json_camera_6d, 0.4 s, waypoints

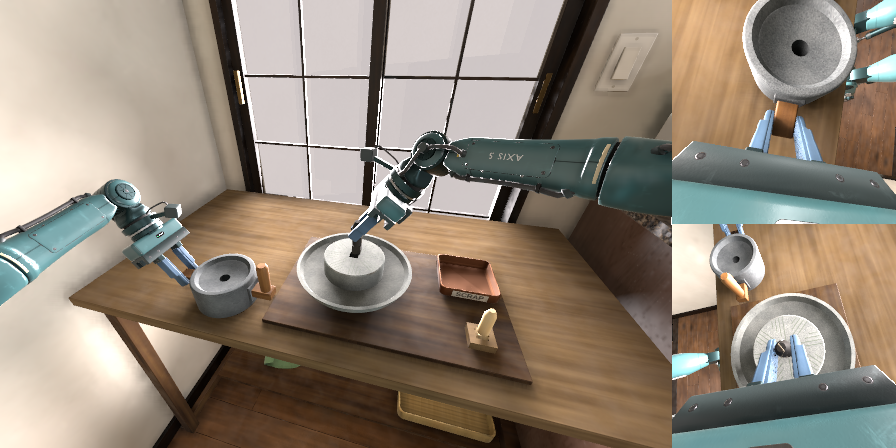R 42 15 541, -57 61 55, 23 -52 82, 18. L -331 115 595, 50 79 34, -26 51 -82, 28. Base. Head 7 32. Camera 448, 0 -85 -53
{"right": {"position": [0.042, 0.015, 0.541], "rotation": [-0.786, -0.598, -0.157, 0.230, -0.519, 0.823], "gripper": 0.018}, "left": {"position": [-0.331, 0.115, 0.595], "rotation": [0.826, -0.325, -0.461, -0.255, 0.514, -0.819], "gripper": 0.028}, "base": [0.000, 0.000, 0.000], "head": [0.128, 0.557]}

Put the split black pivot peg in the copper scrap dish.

{"right": {"position": [0.158, 0.031, 0.553], "rotation": [-0.962, -0.247, 0.112, 0.229, -0.519, 0.824], "gripper": 0.000}, "left": {"position": [-0.332, 0.116, 0.595], "rotation": [0.826, -0.323, -0.462, -0.255, 0.517, -0.817], "gripper": 0.000}, "base": [0.000, 0.000, 0.000], "head": [0.129, 0.557]}
